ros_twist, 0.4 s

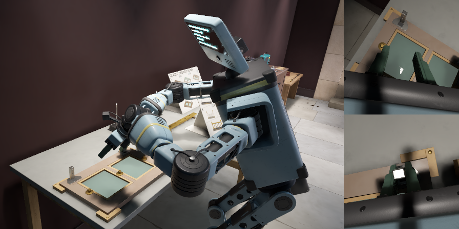R 593 28 42, 43 -19 -88, -40 -91 0, 15. L 565 312 181, 60 -5 -80, -9 -100 0, 45. Base. Camera 196 1173 707, 14 -92 -37, -98 -17 8

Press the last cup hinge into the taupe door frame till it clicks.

right_twist: {linear: {x: -0.001, y: 0.001, z: 0.001}, angular: {x: -0.02, y: 0.00, z: -0.02}}
right_gripper: {position: 0.045}
left_twist: {linear: {x: 0.000, y: 0.000, z: 0.000}, angular: {x: 0.00, y: 0.00, z: 0.00}}
left_gripper: {position: 0.045}
cmd_vel: {linear: {x: 0.000, y: 0.000}, angular: {z: 0.000}}
